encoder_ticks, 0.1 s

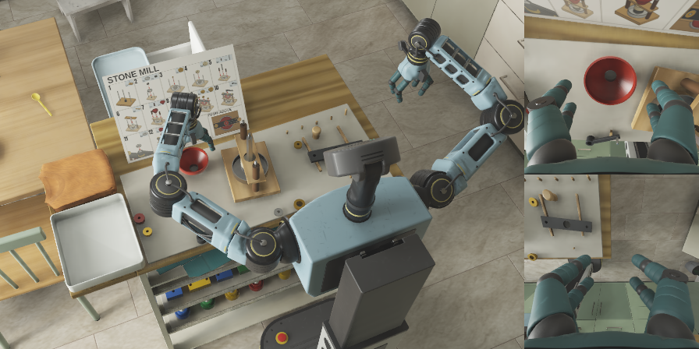R joints 130 72 -101 103 -71 114 -56, 404 -360 301, 0 0 -100, 0 -100 0, 53, tips 18 -35 131, 19 35 131, -19 35 131, -19 -35 131. L joints 100 43 -102 74 -81 86 -56, 567 268 119, 0 -1 -100, 5 -100 1, 107, tips 19 62 131, 19 -62 131, -19 -61 131, -19 61 131. Torso joints 716. Base. Camera -531 489 1649, 51 -21 -83, -38 -93 1
3528,2871,903,3221,1236,3345,1407,53,18,-35,131,19,35,131,-19,35,131,-19,-35,131,3184,2532,882,2895,1122,3025,1406,107,19,62,131,19,-62,131,-19,-61,131,-19,61,131,716,0,0,2048

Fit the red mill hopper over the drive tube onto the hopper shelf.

3528,2871,903,3221,1236,3345,1407,54,19,-35,131,19,35,131,-19,35,131,-19,-35,131,3181,2531,881,2894,1121,3022,1406,108,19,62,130,19,-62,131,-19,-61,131,-19,62,131,716,0,0,2048
